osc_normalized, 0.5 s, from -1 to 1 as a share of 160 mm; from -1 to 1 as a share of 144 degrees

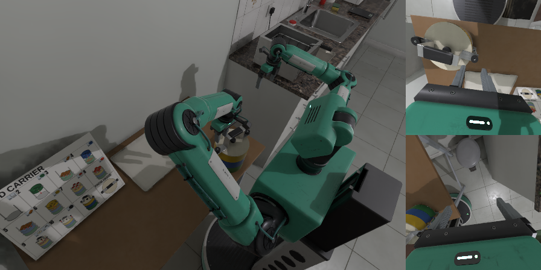R 446 -500 251, 0 0 -100, -16 -99 0, 110. L 384 -21 264, 0 0 -100, 8 100 0, 38. Base. Camera 93 538 1034, 36 -52 -78, -76 -65 8

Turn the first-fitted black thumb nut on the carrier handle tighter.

[0.000, -0.001, 0.000, 0.000, 0.000, 0.000, -0.99, 0.002, 0.014, -0.329, 0.000, 0.000, 0.020, 0.32, 0.000, 0.000, 0.000]
